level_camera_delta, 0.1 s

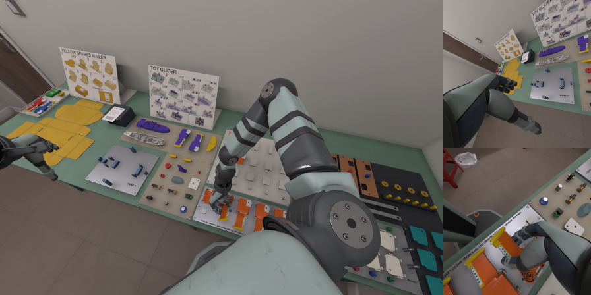R 13 697 182, 47 77 -43, -85 53 1, 32, tips 12 14 104, 20 59 106, 5 59 105, -8 36 47. L -424 360 213, 0 100 0, 52 0 -85, 81, tips 13 10 103, 18 -89 104, 3 -89 105, -11 -90 102. Base. Head -31 54. Camera 749, 0 81 58, 100 0 0

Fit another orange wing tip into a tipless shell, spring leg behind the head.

R502501503503506513485t502522495i499490497m500490497r500500500 L501500500500500500500 B500500500
